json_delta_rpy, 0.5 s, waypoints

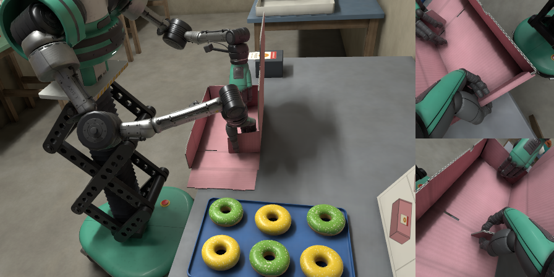R 490 -159 824, 1 -11 -99, 4 99 -11, 26, tips 14 42 122, 21 54 121, 2 112 125, -12 109 120, -28 79 109. L 459 135 836, 0 45 -89, -4 89 45, 15, tips 16 -35 121, 21 -64 123, 4 -66 123, -12 -65 121, -27 -70 110. Base. Camera 625 -989 1442, -21 80 -56, 98 19 -10

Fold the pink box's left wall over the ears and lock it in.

{"right": {"position": {"x": -1.0, "y": -1.8, "z": -10.2}, "rotation": {"roll": -1.9, "pitch": 1.0, "yaw": 0.1}, "grip": 0.12, "thumb": {"thumb_x": 3.6, "thumb_y": 11.3, "thumb_z": -4.4}, "index": {"index_x": 0.1, "index_y": -8.0, "index_z": -3.2}, "middle": {"middle_x": -0.1, "middle_y": -1.1, "middle_z": 0.5}, "ring": {"ring_x": 0.1, "ring_y": 0.2, "ring_z": -0.1}, "little": {"little_x": 0.1, "little_y": 0.5, "little_z": 0.0}}, "left": {"position": {"x": 0.2, "y": 1.1, "z": 0.3}, "rotation": {"roll": 0.8, "pitch": 0.4, "yaw": -0.2}, "grip": 0.00, "thumb": {"thumb_x": 3.1, "thumb_y": -27.5, "thumb_z": -11.1}, "index": {"index_x": -1.1, "index_y": 18.3, "index_z": -6.0}, "middle": {"middle_x": 1.0, "middle_y": 9.2, "middle_z": -2.0}, "ring": {"ring_x": 0.0, "ring_y": 4.0, "ring_z": 0.0}, "little": {"little_x": -0.1, "little_y": 6.2, "little_z": 0.0}}}
